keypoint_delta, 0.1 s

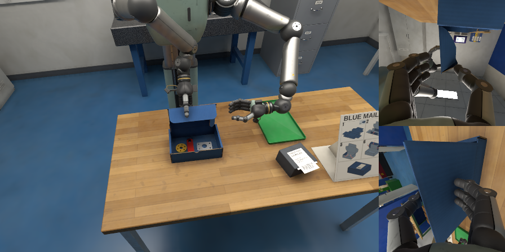R -43 679 727, 4 74 -67, -4 67 74, 60, tips 0 -45 145, 23 33 146, 0 33 146, -23 34 147. L 182 706 754, -99 9 -6, 6 -1 -100, 49, tips 0 34 145, 23 -33 146, 0 -33 146, -23 -32 146. Base. Camera 869, -3 72 69, 100 4 0

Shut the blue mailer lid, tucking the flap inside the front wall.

R499502501499510511500490490t500505500i500500500m500501500r500499500 L499500500500500495500500504t500500500m500500500r500500500 B500500500
